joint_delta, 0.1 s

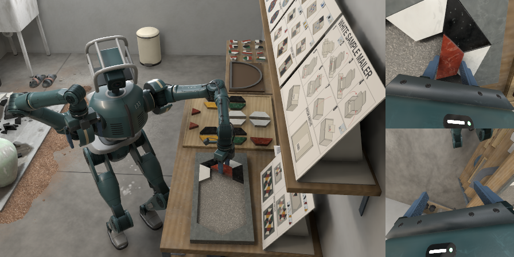R joints -6 137 44 97 -36 107 -142, 320 -266 1161, 0 0 -100, 0 100 0, 110. L joints 111 41 -113 80 107 -84 57, 541 261 878, 0 0 -100, -38 93 0, 48. Torso joints 255. Base. Camera 1554 -581 2130, -66 44 -61, 57 82 -3

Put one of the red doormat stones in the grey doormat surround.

L500500500500500500500515 B500500500
